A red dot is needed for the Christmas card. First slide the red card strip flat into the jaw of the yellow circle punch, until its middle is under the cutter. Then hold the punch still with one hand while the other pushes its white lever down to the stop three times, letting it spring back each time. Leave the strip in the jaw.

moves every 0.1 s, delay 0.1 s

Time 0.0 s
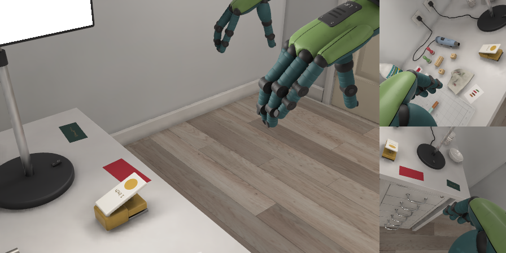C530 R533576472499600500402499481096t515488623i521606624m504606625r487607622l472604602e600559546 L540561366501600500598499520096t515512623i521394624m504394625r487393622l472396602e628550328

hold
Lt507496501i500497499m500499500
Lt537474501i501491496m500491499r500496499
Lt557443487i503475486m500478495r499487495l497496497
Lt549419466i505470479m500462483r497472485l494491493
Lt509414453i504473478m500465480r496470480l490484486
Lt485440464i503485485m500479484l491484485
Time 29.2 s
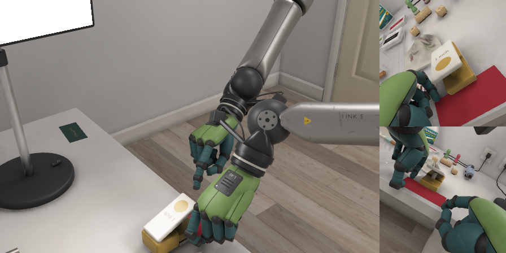C530 R512629419492592462430467436000t533578595i529610621m505540564r490538559l478538555e577547508 L513633380501600500574499567025t516481607i516425607m506456568r490459561l479460555e614569375

L492500493
L492500493
L492500493
L493500494
L494499495
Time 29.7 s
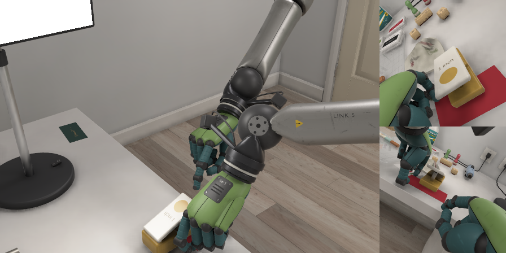C530 R512629419492592462430467436000t533578595i529610621m505540564r490538559l478538555e577547508 L509633376501600501574499567025t516481607i516425607m506456568r490459561l479460555e610565376

L496500496
L496499497
L498500499
hold
hold
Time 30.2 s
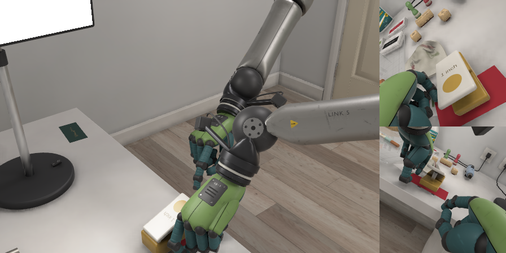C530 R512629419492592462430467436000t533578595i529610621m505540564r490538559l478538555e577547508 L507633375501600501574499567025t516481607i516426607m506456568r490459561l479460555e607561378

hold
Lt500499500i500501500m500500501r500500501l500500501
Lt499503502i499497502m500500504r500501503l500500502
Lt499505503i499495503m500500505r500501505
Lt500506502i499494502m500500504l500500502
Lt500504501l500500502
L500499500t500501500m500500501
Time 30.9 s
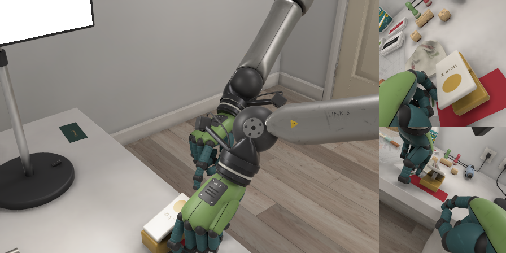C530 R512629419492592462430467436000t533578595i529610621m505540564r490538559l478538555e577547508 L507633375501600501575499567033t515486609i515420610m506457574r490460565l479460558e607562378

L501496499
L501492499t500502504i500498505l500501501
L503487496501500500500t500507510i500492513
L505484494502500502500t500511514i500487514
L504488494506500506500t498515510i500485508e515512476
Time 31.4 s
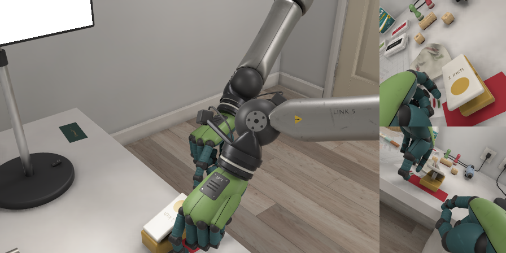C530 R512629419492592462430467436000t533578595i529610621m505540564r490538559l478538555e577547508 L508628374501600501574499567042t516492617i515412620m506457574r490460566l478461560e609563375

L500495496509501509500t501516504i500487501
L498498496511502511500t502512500i501490499
L498498497512502512500t500508499i500494499
R500500500 L498498497512501513500
R500499499 L497499497512501513500
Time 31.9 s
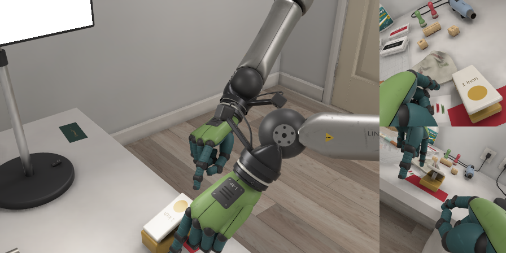C530 R512629419492592462430467436000t533578595i529610621m505540564r490538559l478538555e577547508 L507625372482596519576501565071t516512623i515394624m506457574r490460566l478461560e618570364

R499493495502502499500 L497499496512501512500
R498486489504503499500 L497499496512502512500
R497481485506504499500 L498500496512502513500
R498479483507505499500 L498499497512501513500
R497477482507506498500 L498500497511501512500
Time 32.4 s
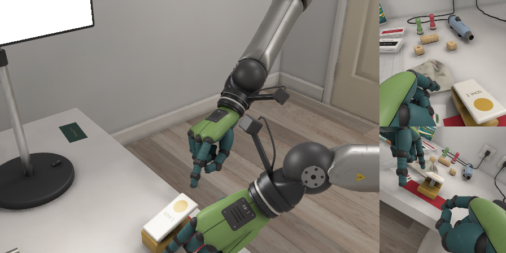C530 R512624415492594467427472438000t533578595i529610621m505540564r490538559l478538555e576545507 L505625371464585538577504564071t515512623i515395624m506457574r490460566l478461560e626575359

R497477481507506498500 L497500497511501512500
R497480479507505498500 L496502499511501511500
R496484478506504499500e495485473 L494503501509501510500
R496492477 L492506504505500506500
R496498478502501500500 L491508508502500503500
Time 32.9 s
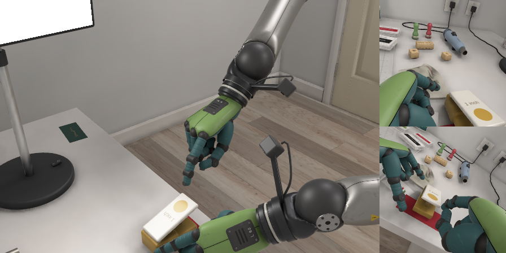C530 R510613404492598480420482443000t533578595i529610621m505540564r490538559l478538555e573539497 L501625371448565555577508564071t515512623i515395624m506457574r490460566l478461560e628576357

R496502482 L491508511501500501500
R497502485 L492507509
R499502492 L496504504
hold
L500501500
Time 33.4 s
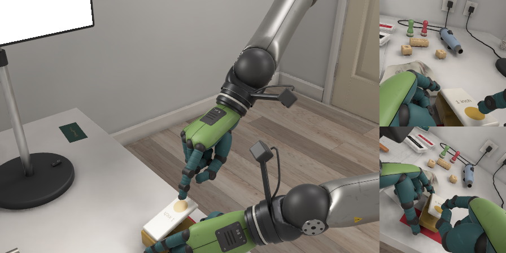C530 R508613396492598482420483443000t533578595i529610621m505540564r490538559l478538555e574539486 L498628375447564556576508564071t515512623i515395624m506457574r490460566l478461560e623573361

hold
hold
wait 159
R506500506 L498499501
R511501512 L496498501t500493502i500503501
R512505515 Lt500490501i500508501
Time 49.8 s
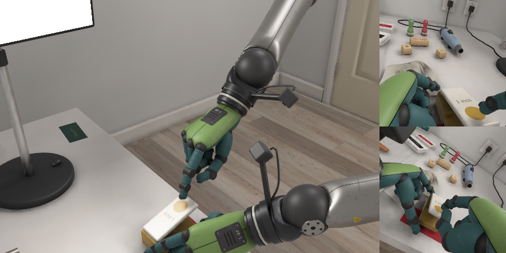C530 R510613397492598482420483443000t533578595i529610621m505540564r490538559l478538555e574539488 L498628375447564556576508564071t515512623i515395624m506457574r490460566l478461560e622573361

R512511513 Lt500492501i500510501
R508521509 Lt500495500i500502500
R503529505e506515496 L500500500t501495501
R501531502e507515489 Lt501486502i500507502m500500497r500499498l501500498
R499526500e507514488 Lt501480502i501519503r500500497
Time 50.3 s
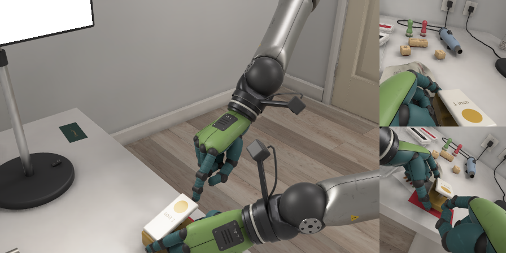C530 R514622403492598482420483443000t533578595i529610621m505540564r490538559l478538555e575544494 L497628375447564556576508564058t515503624i515402625m506457574r490460566l478461560e621572361

R498519499e506510489 Lt501481502i501522503m500500497l501499497
R498511498 Lt501480500i501523502m500500497r500500497
R497504498 Lt500478500m500500497r500500497l501500498
R496501497 Lm500500497l500500498
R496500497 Li500519502m500500497r499500497l500500498
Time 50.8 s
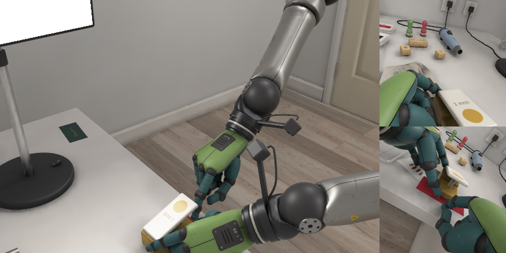C530 R513631403492598482420483443000t533578595i529610621m505540564r490538559l478538555e578549489 L497628375447564556576508564056t515502625i515405627m506457569r491460561l479460556e621572362

R497500497
Lm500500497r500499497l500499498
R498500498
R499500499
Ri500503499 Lt501479501i501521502m500499498r499499499l500499498
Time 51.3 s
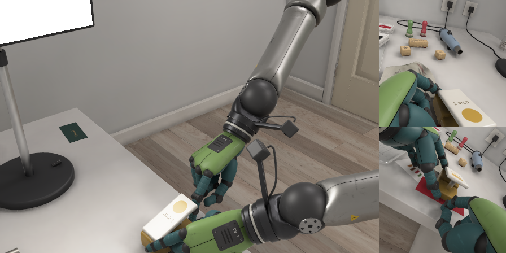C530 R512631401492598482420483443000t533578595i529608622m505540564r490538559l478538555e578548486 L497628375447564556576508564056t515501625i515403626m506456565r490459558l479459553e621572362

R502499502
R505497504i500504499
R505488504 Lt501478501r500499499
R504477503i499500500
R502469499i500498500
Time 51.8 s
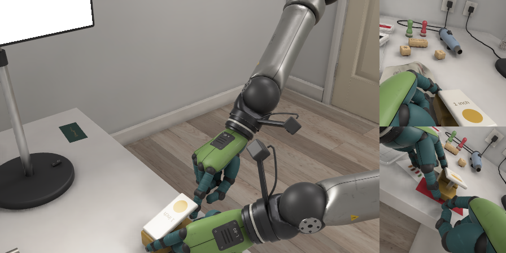C530 R513629402492598482420483443000t533578595i529612621m505540564r490538559l478538555e577548490 L497628376447564556576508564056t515502625i515405627m506455563r490458557l478458551e621572362

R500469497e491479508
R496474494
R493481491
R489492488
R486499487
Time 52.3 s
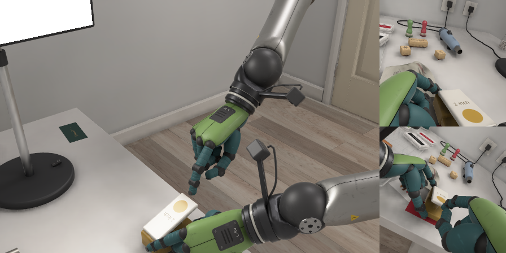C530 R512614400492598482420482443000t533578595i529610621m505540564r490538559l478538555e574539493 L497628376447564556576508564056t515502625i515405627m506455563r490458556l478458551e621572362

R490501491
hold
hold
hold
R500505499
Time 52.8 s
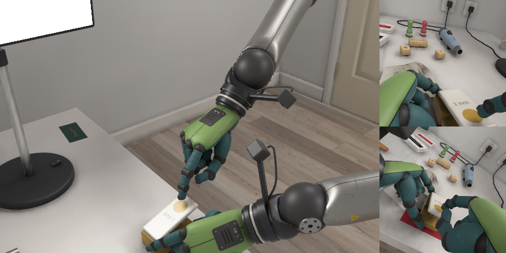C530 R508614397492598482420483443000t533578595i529610621m505540564r490538559l478538555e574539486 L497628376447564556576508564056t515502625i515405627m506455563r490458556l478458551e621572361

R500510499
R500514499
R500515501
R500516501i500499501
R501515501i499498501
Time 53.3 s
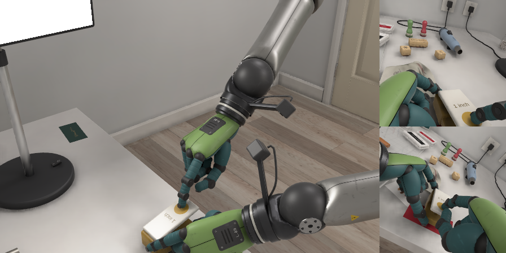C530 R508619396492598481420482443000t533578595i529611620m505540564r490538559l478538555e576542484 L497628375447564556576508564056t515502625i515405627m506455563r490458556l478458551e621572362

R501513501i499498501
R501513501
R502512501i498496502
R503510502i498495503
Ri498494503
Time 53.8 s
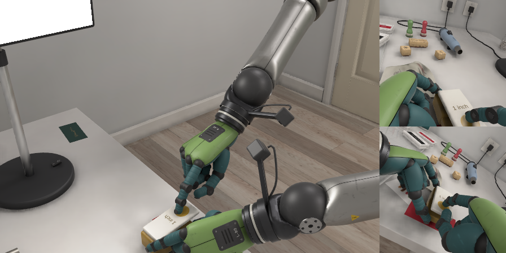C530 R507622396490597479420479443000t533578595i530616618m505540564r490538559l478538555e577545482 L497628375447564556576508564056t515501625i515404626m506455563r490458556l478458551e621572362

Ri497492504
R503506503504501497500
R502497504510499494500i497490505
R501487505516496491500i497488505e494475484
R502484505518495490500i496487506
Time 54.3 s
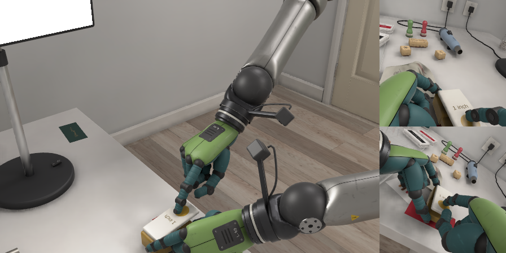C530 R508621396492598483420483442000t533578595i531618618m505540564r490538559l478538555e577543481 L497628376447564556576508564056t515501625i515404626m506455563r490458556l478458551e621572362

R503485504516495491500i497486506
R503491502510497494500i498488504
R502498501i499487503e503503494
R500505501i499492502e504509496
R500510501501500499500i500495501e506511494
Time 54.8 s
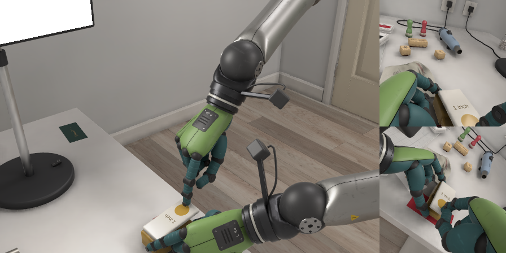C530 R509614398504600503424505435000t533578595i527605624m505540564r490538559l478538555e576537475 L497628376447564556576508564056t515501625i515405627m506455563r490458556l478458551e621572362

R500514501i500497501e507512491
R501518501i500498500e508513489
R502521502i501500500
R503523503i500501500
R504522504
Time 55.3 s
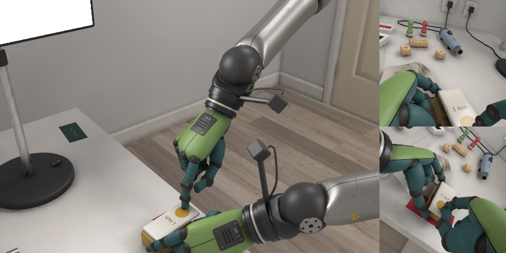C530 R508617397502600500424502435000t533578595i528605623m505540564r490538559l478538555e578541473 L497628375447564555576508564056t515501625i515404626m506455563r490458556l478458551e621572362

Ri500499500
hold
Ri500497501
R504512504i500495502
R503507503i500496502
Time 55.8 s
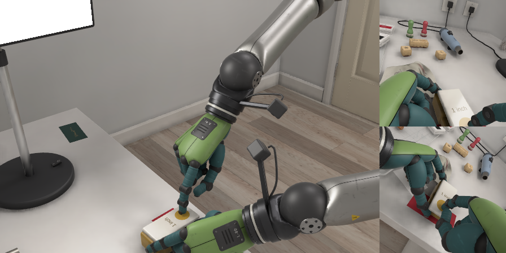C530 R507619397501600499424500435000t533578595i529610621m505540564r490538559l478538555e579542473 L497628375447564555576508564056t515500625i515403626m506455563r490458556l478458551e621572362

R502501502i499495502
R502493501 Lt500479500r500499500
R501487500i499495502
R500484500
R500483501e496494505
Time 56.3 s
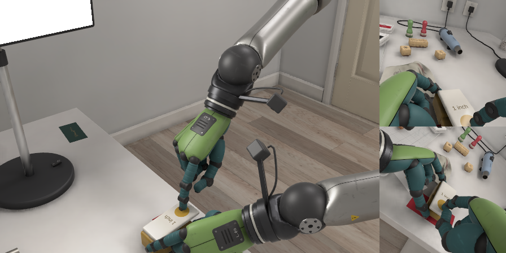C530 R508615398504600502424504435000t533578595i528610621m505540564r490538559l478538555e578540473 L497628376447564556576508564056t515501625i515404626m506455563r490457556l478458551e621572361

R501487502
R501492501i501498501
Ri501503499
R499498500
Ri500503499
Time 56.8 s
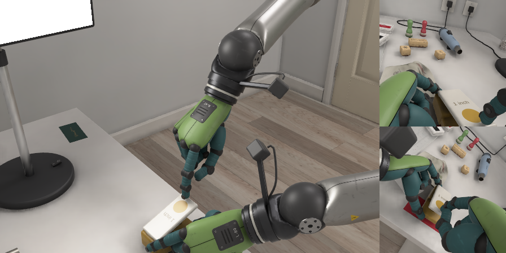C530 R508610398505600504424506436000t533578595i529607623m505540564r490538559l478538555e576538476 L497628376447564556576508564056t515501625i515404626m506455563r490457556l478458551e621572361

hold
R500501500
R500506500
R501511500
R501514500
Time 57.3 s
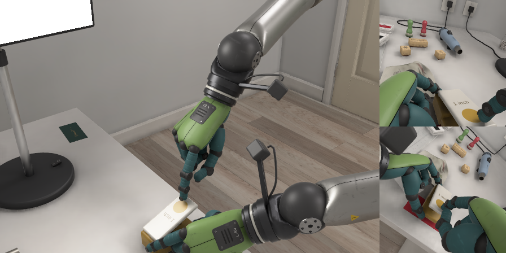C530 R508611398505600504424506436000t533578595i529610622m505540564r490538559l478538555e576538475 L497628375447564556576508564056t515501625i515404626m506455563r490457556l478458551e621572361

R502516501
R502518502
R502518502
R502517501
R502516502
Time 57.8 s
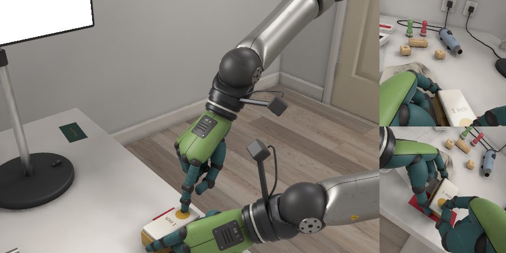C530 R508618398504600502424504435000t533578595i529610621m505540564r490538559l478538555e579542473 L497628375447564556576508564056t515501625i515404626m506455563r490457556l478458551e621572361

R502516503i500499500
hold
Ri499496501
hold
R504511503i499497501
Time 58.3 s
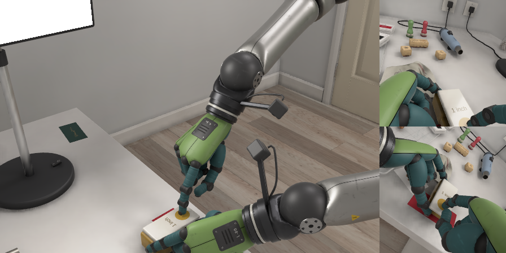C530 R508619398501600499424500435000t533578595i529612620m505540564r490538559l478538555e579544474 L497628375447564555576508564056t515500625i515403626m506455563r490457556l478458551e621572362

R503506503i499494503
R502499502i499493503
R501492501i499493503
R500485500i499495502
R500483501i499495502
R500484501
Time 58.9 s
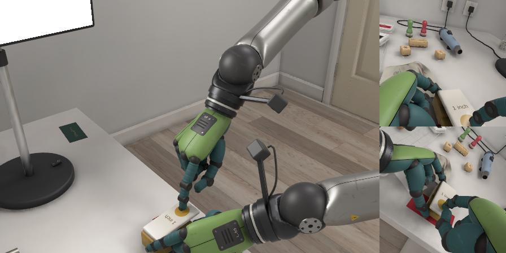C530 R508615398503600502424504435000t533578595i529611621m505540564r490538559l478538555e578541474 L497628376447564556576508564056t514501625i515404626m506455563r490457556l478458551e621572361

R500488501i500495502
R501493500i500498501
R501497500i501502499
R500500500i501504499
R500505501
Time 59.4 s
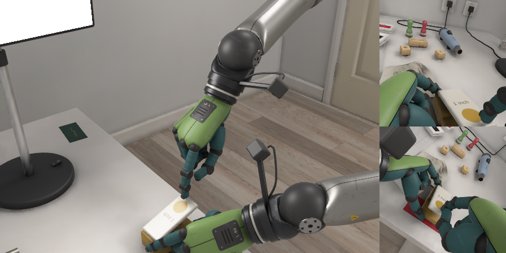C530 R508610398505600504424506436000t533578595i528607622m505540564r490538559l478538555e576538476 L497628376447564556576508564056t515501625i515404626m506455563r490457556l478458551e621572361

R501511501
R501515501
R501516501i500501499
R502517501
R502518501i499500500
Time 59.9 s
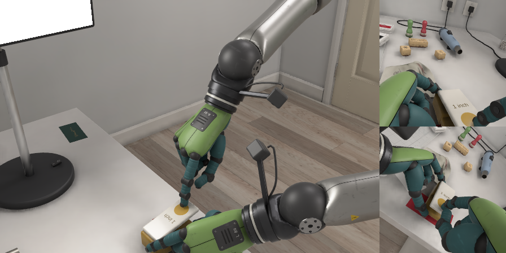C530 R508615398505600503424506436000t533578595i529610621m505540564r490538559l478538555e578541474 L497628376447564556576508564056t515501625i515404626m506455563r490457556l478458551e621572361

R501517501
R502516502
R502516503i500498501
Ri499496501
hold
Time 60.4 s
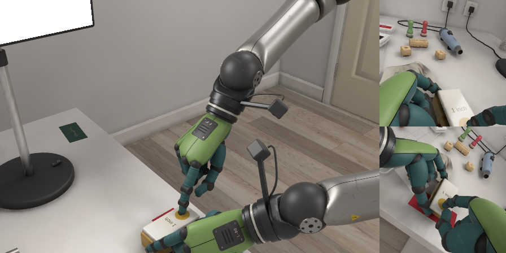C530 R508619398502600500424501435000t533578595i529614620m505540564r490538559l478538555e579544473 L497628375447564555576508564056t515500625i515403626m506455563r490457556l478458551e621572362

hold
R503506503i499496502
R502499502i499495502e500492491
R501491501
R500484500i499493503
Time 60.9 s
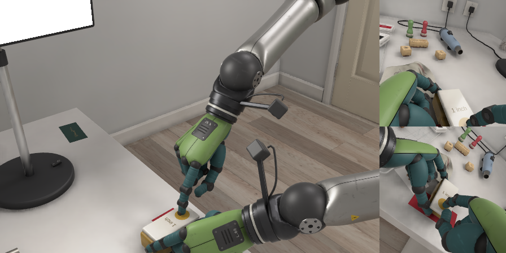C530 R508619398502600501424502435000t533578595i529614619m505540564r490538559l478538555e579543473 L497628375447564556576508564056t515500625i515403626m506455563r490457556l478458551e621572362

R500483501
R500484501i500493503
R500487501i500493503
R501492502i500496502
R503496510i500502499
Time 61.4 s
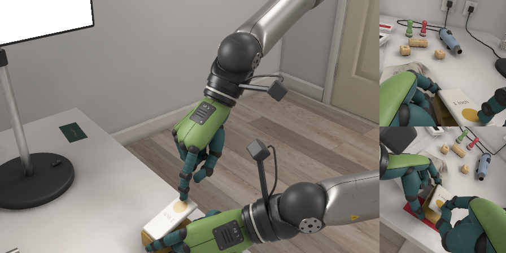C530 R508610398504600504424506436000t533578595i528606623m505540564r490538559l478538555e577538475 L497628376447564556576508564056t515501625i515404626m506455563r490457556l478458551e621572361

R505499521500500500500i500504498
R505504530498501502500i500504498e491497542 L499500503
R503509535496502504500 L497500507
R498516535494503506500 L495500511500499500500
R495524533492505508500 L494500513500498500500
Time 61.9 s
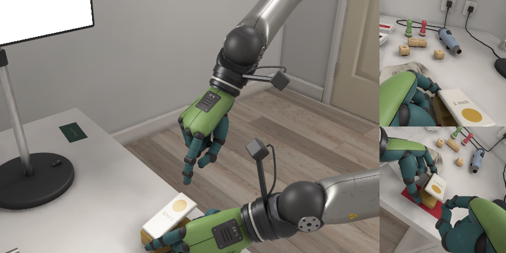C530 R510611410501600501423501437000t533578595i528609621m505540564r490538559l478538555e573537493 L496628377447564556576508564056t515501625i515404626m506455563r490457556l478458551e621572363

R494526530490505509500 L493500516500498500500
R494524527491504509500 L492499518500498500500
R494519522493504507500 L491499520500497501500
R495515517494503506500 L490499521500497501500
R497508510 L491500520500497500500
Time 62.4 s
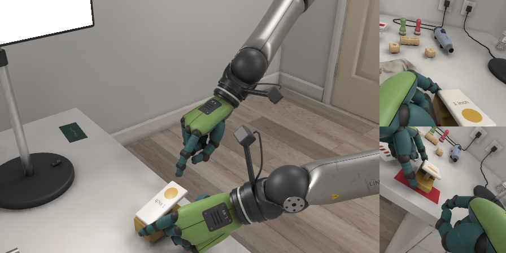C530 R506623425485598487419480445000t533578595i528610621m505540564r490538559l478538555e578549510 L493628386445564554574508567056t514501625i515404626m506455563r490457556l478458551e618573374

R499504504499501501500 L492499518e490492520
L494500515499498500500t502478501e491492515
L494500511
L495499510500499500500
L497499507500499500500
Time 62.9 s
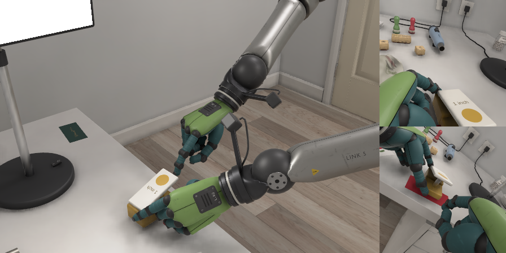C530 R505625427482597484419476447000t533578595i528610621m505540564r490538559l478538555e580552512 L489628395443564552572508569056t515501625i515404626m506455563r490457556l478458551e613569385

hold
hold
hold
L500500500
Lt501483501i500515502
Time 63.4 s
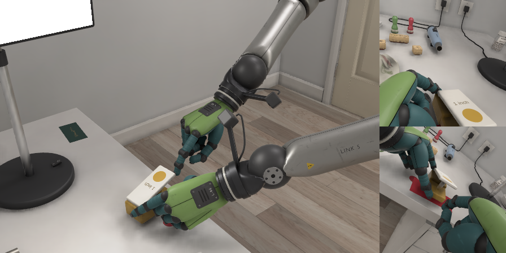C530 R505625427482597484419476447000t533578595i528610621m505540564r490538559l478538555e580552512 L488628397443564551571508570056t515501625i515404626m506455563r490457556l478458551e612568387

Lt500494501i500505501
Lt500501500i500499500
Lt500501500
Lt500501500i500499500
Lt500502500i500499500
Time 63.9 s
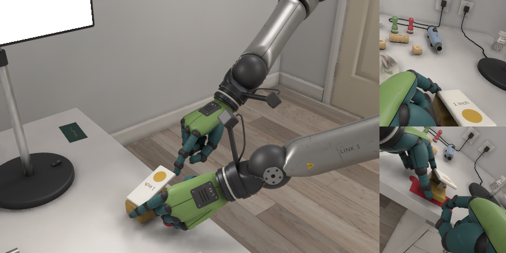C530 R505625427482597484419476447000t533578595i528610621m505540564r490538559l478538555e580552512 L488628397443564551571508570060t514503625i515401626m506455563r490457556l478458551e612568387

hold
Li501499500
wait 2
Lt501502500m500501502r500501502l500501501
Lt501503500i500499500m500501506r500502503l500501504
L500499499i500498500m500502507r500501503l500501503
L503496496m500500506r500501506l501501505
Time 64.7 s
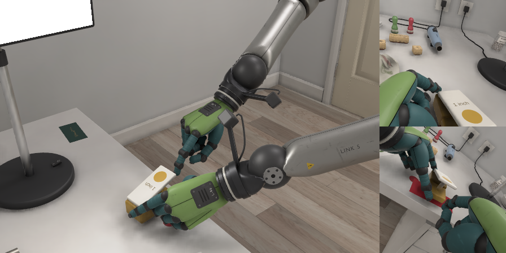C530 R505625427482597484419476447000t533578595i528610621m505540564r490538559l478538555e580552512 L488628397443564551571508570064t515507624i515400626m506457567r490459559l478459553e612568387

L507493494t500501500m500499505r500501505l500500503e516517487
L512489492m500499504r500501505l500500503e522521479
R500500499 L515484491t500501500i500499500r500500502e524521477
R500503494 L521479491r500500502
R499506487 L527474492l501500501
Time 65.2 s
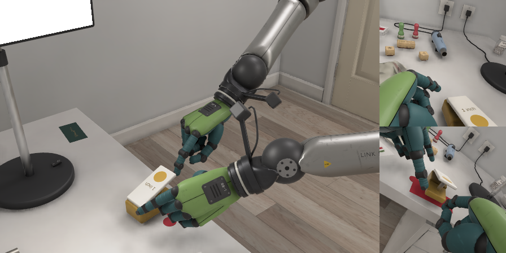C530 R505625427482597484419476447000t533578595i528610621m505540564r490538559l478538555e580552512 L493621392442564550570508570067t515509624i515397625m506456574r490460565l478460558e620576380

R499507484 L532470494501501500500
R498507485 L535468495
R497505488 L535468496500501500500l500501501e530510470
R496503490 L533471496e525505469
R493502492 L528476496
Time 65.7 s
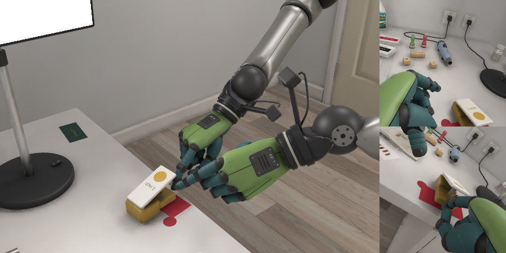C530 R504629419482597484419476447000t533578595i528610621m505540564r490538559l478538555e580554503 L511604388442564550570508571067t515509624i515398625m506456574r490460566l479461559e638587367

R492501493 L521481497
R491501493 L511489498
R490501493
R490500492
R490500491
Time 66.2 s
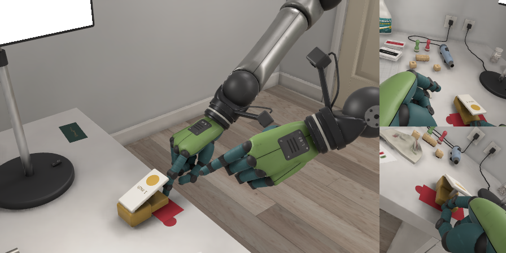C530 R499629415482597484419476447000t533578595i528609621m505540564r490538559l478538555e579553494 L518598387442564551571508570067t515509624i515398625m506456574r490460566l478461559e646588361

R490500492
R490500493e500493476
R491499494e501494479
R493498495e502497484
hold
